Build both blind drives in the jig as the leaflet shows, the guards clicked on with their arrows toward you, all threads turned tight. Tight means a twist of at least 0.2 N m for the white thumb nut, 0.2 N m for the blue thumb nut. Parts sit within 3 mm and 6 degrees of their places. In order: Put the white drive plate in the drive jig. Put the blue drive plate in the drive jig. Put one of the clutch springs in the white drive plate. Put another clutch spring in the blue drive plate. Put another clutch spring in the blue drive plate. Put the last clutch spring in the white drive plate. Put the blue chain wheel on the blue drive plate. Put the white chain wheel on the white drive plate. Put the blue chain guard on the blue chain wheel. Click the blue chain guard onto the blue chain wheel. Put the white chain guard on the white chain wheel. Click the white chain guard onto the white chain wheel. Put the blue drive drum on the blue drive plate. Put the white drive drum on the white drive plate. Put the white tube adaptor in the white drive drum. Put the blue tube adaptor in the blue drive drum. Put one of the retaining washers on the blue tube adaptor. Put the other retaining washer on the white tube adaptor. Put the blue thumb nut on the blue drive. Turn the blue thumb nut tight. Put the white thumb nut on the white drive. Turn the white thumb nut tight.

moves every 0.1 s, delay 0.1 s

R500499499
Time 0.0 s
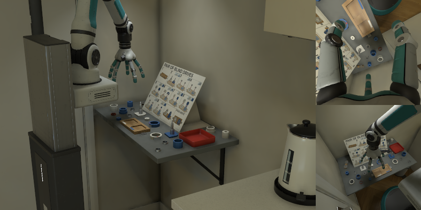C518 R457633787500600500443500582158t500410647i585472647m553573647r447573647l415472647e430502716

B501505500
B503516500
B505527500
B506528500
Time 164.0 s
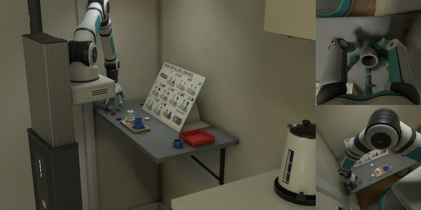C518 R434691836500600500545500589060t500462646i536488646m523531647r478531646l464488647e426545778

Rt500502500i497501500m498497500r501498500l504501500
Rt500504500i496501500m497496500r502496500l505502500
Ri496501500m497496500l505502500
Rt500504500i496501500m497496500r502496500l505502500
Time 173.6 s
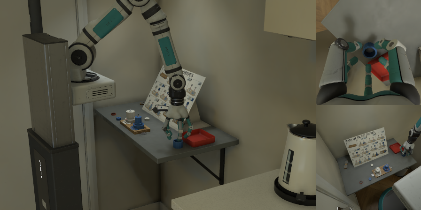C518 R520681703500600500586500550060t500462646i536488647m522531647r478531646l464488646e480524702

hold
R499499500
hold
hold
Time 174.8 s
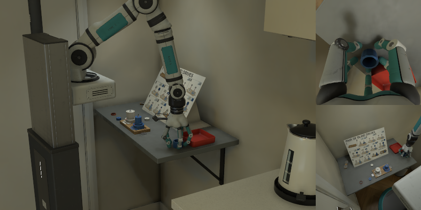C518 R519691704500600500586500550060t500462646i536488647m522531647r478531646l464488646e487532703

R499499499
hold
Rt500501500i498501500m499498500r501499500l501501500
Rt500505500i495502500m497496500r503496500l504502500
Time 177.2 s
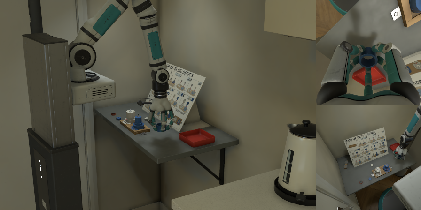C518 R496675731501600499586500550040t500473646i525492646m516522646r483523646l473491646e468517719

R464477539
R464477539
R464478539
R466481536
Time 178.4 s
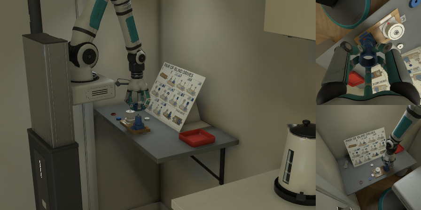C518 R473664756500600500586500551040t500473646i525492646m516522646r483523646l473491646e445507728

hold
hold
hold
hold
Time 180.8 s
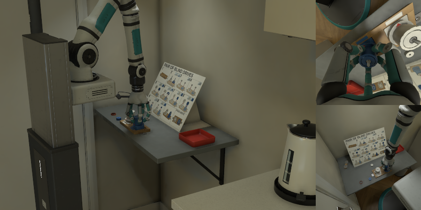C518 R473680756500600500586500551040t500473646i525492646m516522646r483523646l473491646e457518740

Rt500509496i486505494m492489495r509488494l512505495
Rt500503498i495502498m497496498r503496498l504502498
Rt500499500i501500500m500501500r500501500l499500500
hold
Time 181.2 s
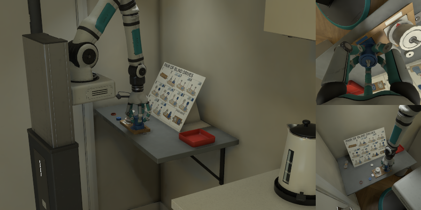C518 R473680756500600500586500551042t500472646i526491647m517523646r482524646l472491646e457518740

Rt500499500m500501500r500501500
Ri501500500m501500500l499500500
Rt500497500i503499500m502502500r498502500l497499500
Rt500496500i504498500m503503500r497503500l496498500
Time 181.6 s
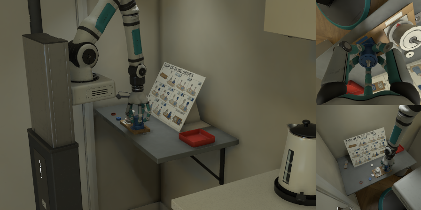C518 R473681756500600500586500551045t500470646i528491647m518524647r482525647l471490646e457518740

Rt500497500l497499500
Rt500498500i504499500r499501500
Rt500499500
R500494498m500501500
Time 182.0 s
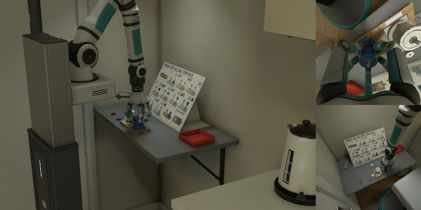C518 R473680756500600500586500551052t500467646i533490647m520527647r480528647l468489646e457519740

R500485498t500499501
R499469499
R499457503500502500500t500499500
R500461522500513500500l499500501
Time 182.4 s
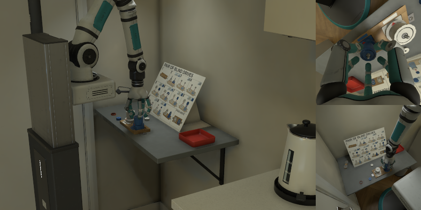C518 R473669757500600500587500550052t500466647i533490647m520528647r480527647l468489646e449510732

R501474543500524500500
R502488558500532500500
R502496563500535500500
R501499563500536500500
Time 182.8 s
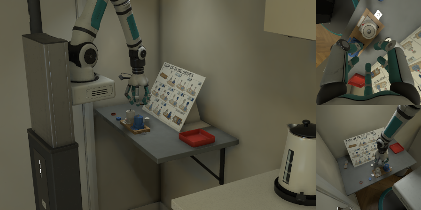C518 R474662782501600499600500503053t500465646i533490647m520528647r480527647l467489647e444511738

R501499562501536500500
R501499562501536500500
R501499563501536500500
R501499563501536500500
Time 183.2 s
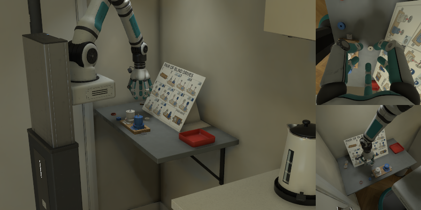C518 R474662807500600499591499458053t500465646i533490647m520528647r480527647l467489647e444519751

R501500562501537500500
R501499562501537500500
R501499563501536500500
R501499563501536500500
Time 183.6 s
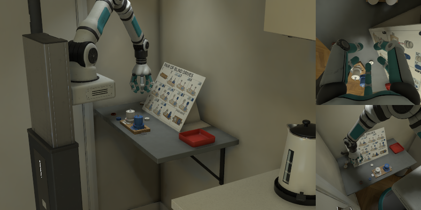C518 R475662834500600499556499417053t500465646i533490647m520528647r480527647l467489647e445532764

R501500561501535499500
R500509556501532499500
R500520548502528500500
R501535528501517500500
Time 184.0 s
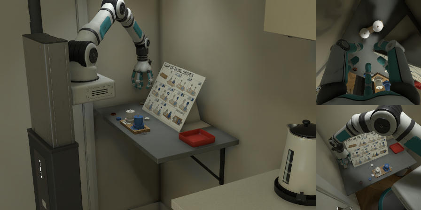C518 R475667858500600499512499401053t500465646i533490647m520528647r480527647l467489647e445551777

R501544509
R501536499
R500521498
R500508499
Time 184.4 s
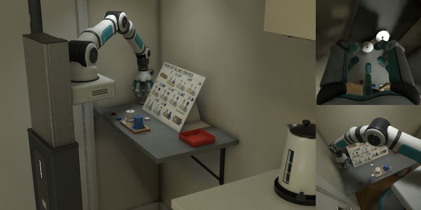C518 R476682861500600499507499400053t500465646i533490647m520528647r480527647l467489647e446563781

R500504498
hold
hold
hold
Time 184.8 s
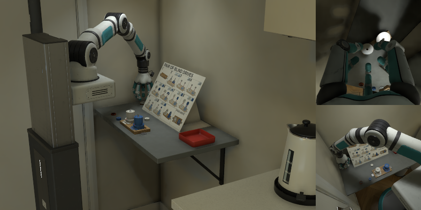C518 R476683861500600499507499400053t500465646i533490647m520528647r480527647l467489647e446564781

hold
hold
hold
hold
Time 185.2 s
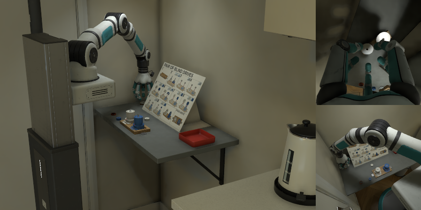C518 R476683861500600499507499400053t500465646i533490647m520528647r480527647l467489647e446564781

Rt500504500i513496501m498497500r502497500l495498500
Ri517494503
Ri517494502
Ri517494501r501499500
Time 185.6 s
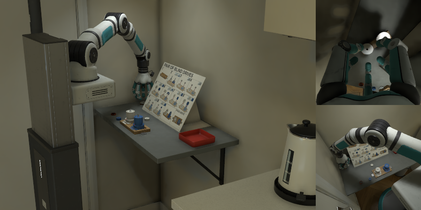C518 R476683861500600499507499400046t500469646i547485649m518525647r481525647l462488647e446564781

Ri518494500
Ri518494499
Ri518494498
Ri514495498
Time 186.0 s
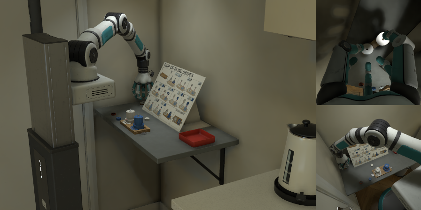C518 R476683861500600499507499400045t500469646i570477648m518525647r482525647l462487647e446564781

Ri511496498
Ri508497498
Ri507498499
hold
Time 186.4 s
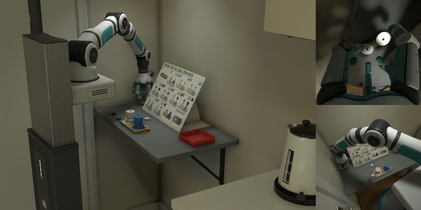C518 R476683861500600499507499400045t500469646i579474647m518525647r482525647l462487647e446564781

R499500499i501500500
R499505501501501500500i501500500
R498511503
R498515502i501500500
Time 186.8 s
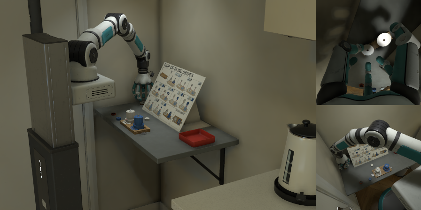C518 R475686862500600500506500400045t500469646i582473647m518525647r482525647l462487647e446566782

R499515500
R500511499
R500507499
hold
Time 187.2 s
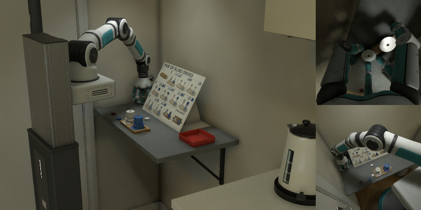C518 R475691863500600500506500400045t500469646i582473647m518525647r482525647l462487647e447571783

hold
hold
hold
hold
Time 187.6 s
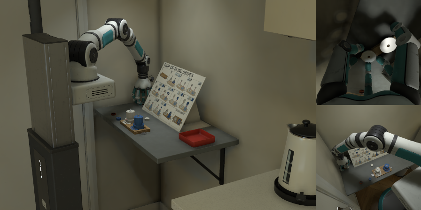C518 R475691863500600500506500400045t500469646i582473647m518525647r482525647l462487647e447571783

Rt500503501m499498501r502498501
hold
Rt500504501
Rt500504500m499498500r501498500
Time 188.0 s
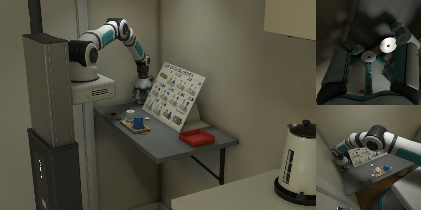C518 R475691863500600500506500400041t500472647i582473647m517524647r483523647l462487647e447571783

Rt500504500m499498500r501498500
Rt500504500m499498500r501498500
Rt500504500m498498500r502498500
Rt500504500
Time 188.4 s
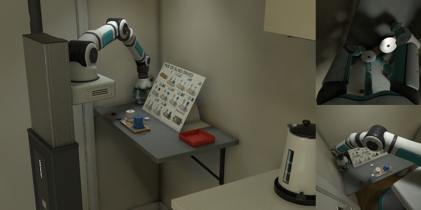C518 R475691863500600500506500400037t500476648i582473647m517523648r484522648l462487647e447571783

Rt500504500m498498500r502498500
Rt500504500m498498500
Rt500504500
Rt500504500
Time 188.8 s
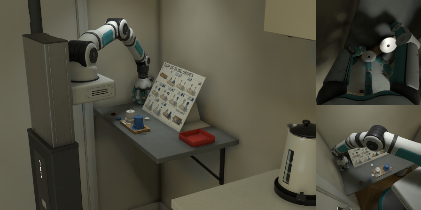C518 R475691863500600500506500400037t500477649i582473647m516523649r484523649l462487647e447571783

hold
R500496498
R500493498
R500489499
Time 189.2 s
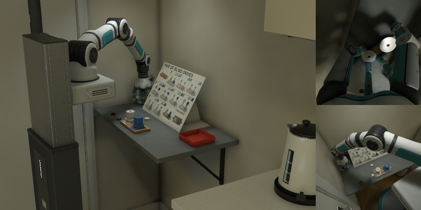C518 R475690862500600500506500400037t500477650i582473647m516523649r484523649l462487647e447570783

R499485499
R499477499
R499470498
R498462495
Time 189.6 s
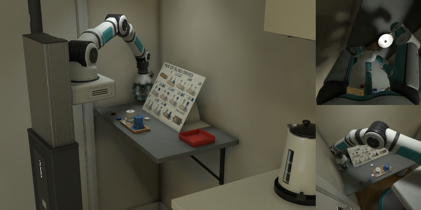C518 R475681862500600500506500400037t500477650i582473647m516523649r484523649l462487647e446563781

R495459489
R490464479
R484474468
R480485461
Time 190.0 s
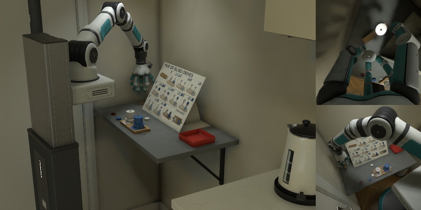C518 R471667854500600500506500400037t500477650i582473647m516523649r484523649l462487647e443546775

R479492459
R480495459
R480495458
R480496458
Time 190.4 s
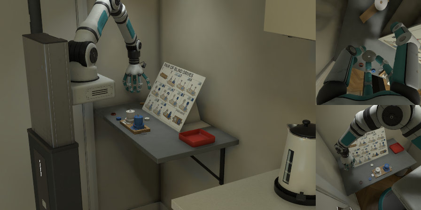C518 R462665837500600501506501400037t500477650i582473647m516523649r484523649l462487647e439531766

R481496457
R484495456
R488495455
R494495455
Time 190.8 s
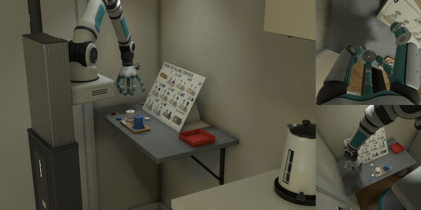C518 R455663816500600500506500400037t500477650i582473647m516523649r484523649l462487647e435521757

R499494454
R504494454
R509494455
R513494456
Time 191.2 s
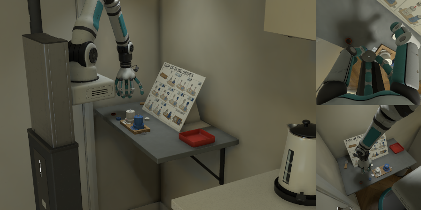C518 R457661798500600501506501400037t500477650i582473647m516523649r484523649l462487647e436513747

R515493456
R516493457499499500500
R517494457
R517494457
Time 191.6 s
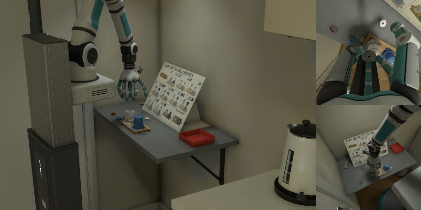C518 R463659782500600500507500400037t500477650i582473647m516523649r484523649l462487647e438508736

R517494457
R516495458
R515498460
R513503466
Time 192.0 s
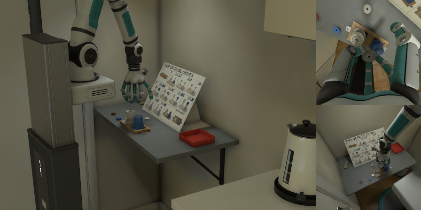C518 R470657764500600500507500400037t500477650i582473647m516523649r484523649l462487647e439505727

R510507474
R505507486
R502506494
R500504498
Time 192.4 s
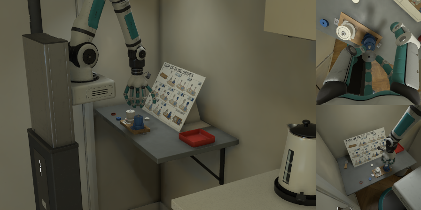C518 R473660757500600500507500400037t500477650i582473647m516523649r484523649l462487647e442506726

R500502498
hold
R500500498
hold
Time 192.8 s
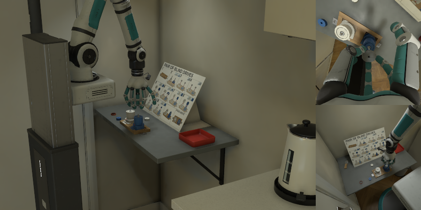C518 R473661757500600500507500400037t500477650i582473647m516523649r484523649l462487647e443506727

hold
hold
hold
hold
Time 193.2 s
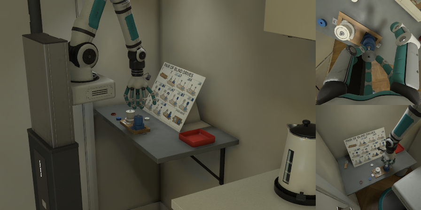C518 R473661757500600500507500400037t500477650i582473647m516523649r484523649l462487647e443506727

R499508498
R499517497
R500521498
R500519499
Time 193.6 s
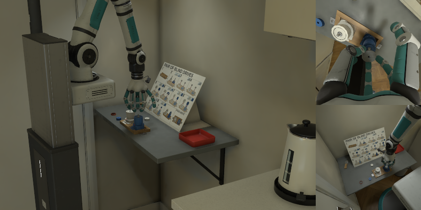C518 R473667757500600499507499400037t500477650i582473647m516523649r484523649l462487647e447509731

R500514498
R500510498
R500507499
R499506499
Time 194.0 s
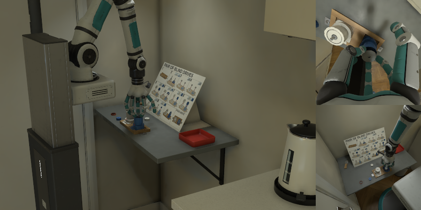C518 R473673756500600499507499400037t500477650i582473647m516523649r484523649l462487647e451513735

R500503499
R500501498
Rt500504500
hold
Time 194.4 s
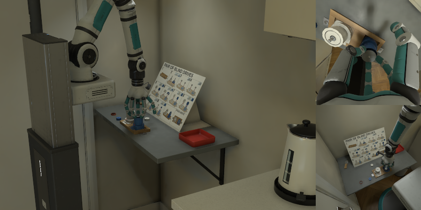C518 R473673757500600500507500400037t500477650i582473647m516523649r484523649l462487647e452513736

Rt500497499m501502500r499502500l497499500
Rt500497500l494498501
Rm502502500
Rt500497500m502502500r498502500l494498501
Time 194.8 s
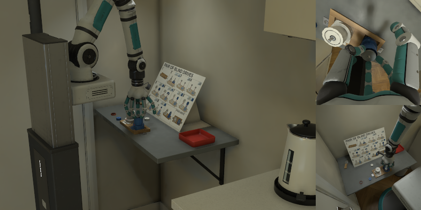C518 R473674756500600499507500400041t500474651i582473647m517525649r483524649l457486648e452513736

Rt500497500r498502500l494498501
Rm502502500r498503500l494498501
Rt500497499l494498500
Rt500497499m502502499r499502499l494498500
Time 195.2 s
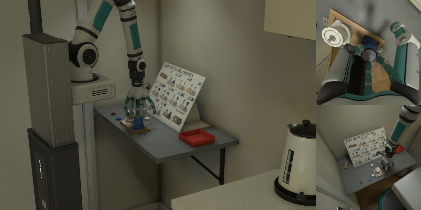C518 R473674756500600500507500400047t500471651i582473647m519526649r481527649l451484649e452513736

Rt500497499r498502499l494498500
Rt500497499m502502499l494498500
Rt500497499l494498500
Rt500497499m501502499r498502499l494498500
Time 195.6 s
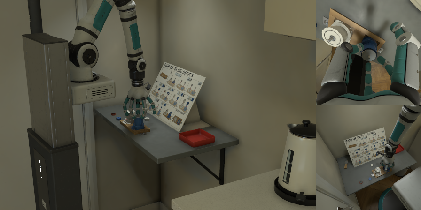C518 R473674756500600500507500400052t500467649i582473647m521528648r479529648l444482649e452513736

Rt500497499m501502499l494498500
R500498499t500497499m501501499r499501499l494498500
R500493499t500497499l494498500
R499487500t500499499l494498500
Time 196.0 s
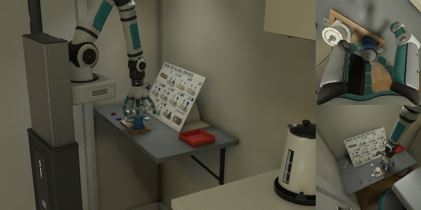C518 R473673757500600500507500400057t500464648i582473647m521529647r478530647l437479649e451513735

R496477509501499500500l494498499
R493470521t500500499l494498499
R488477539500498500500l494498499
R484490553500497500500l494498499
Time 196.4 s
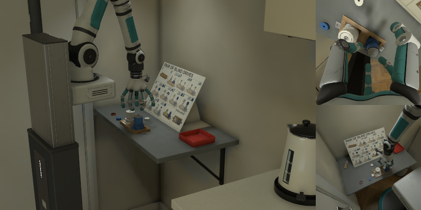C518 R470663766500600500508500400057t500464647i582474647m522530646r478530647l431477648e443508732

R483499561500497500500
R484501562500497500500l496499499
R485504561
R486508560
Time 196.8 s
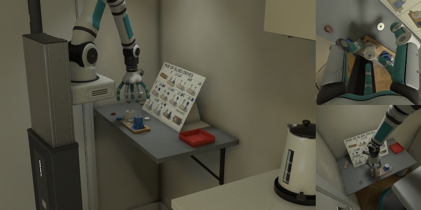C518 R463663793501600499513499401057t500463647i582474647m522530646r478530647l426476647e439514745

R488511560501501501500
R489513560l499500500
R490514559501502500500
R490514559
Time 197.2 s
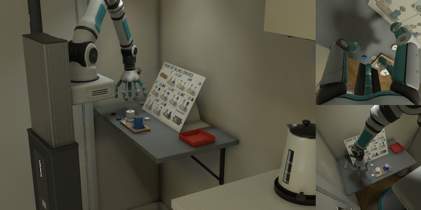C518 R459669819500600499511499401057t500463647i582474647m522530646r478530647l425476647e438525761

R490514559501502500500l499500500
R493514558
R503514551
R513513543502501500500
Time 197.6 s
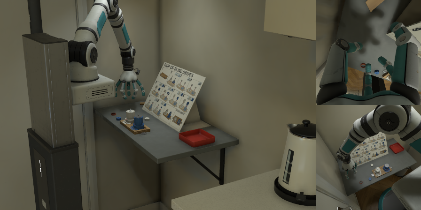C518 R457676844500600499509499400057t500463647i582474647m522530646r478530647l424476647e437541774

R524512534l499499500
R531511528
R533508522
R532506518l499500500
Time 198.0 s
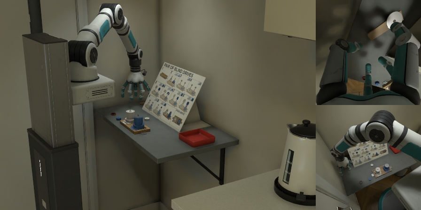C518 R469681857500600500508500400057t500463647i582474647m522530646r478530647l423475647e443556780

R532504516
R532503514
R530502511l499500500
R527501506500501500500
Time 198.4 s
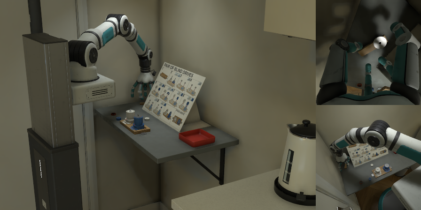C518 R482683864500600500508500400057t500463647i582474647m522530646r478530647l422475647e449568781

R520499500
R514498495500501499500l499500500
R507498495501501499500
R503498496
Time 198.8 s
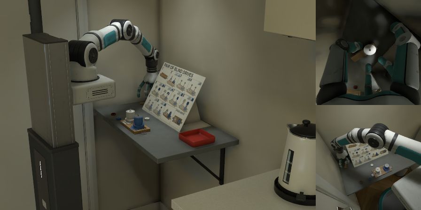C518 R489683863500600500507500400057t500463647i582474647m522530646r478530647l421475647e452571781

Rl499499500
hold
hold
Rl499500500
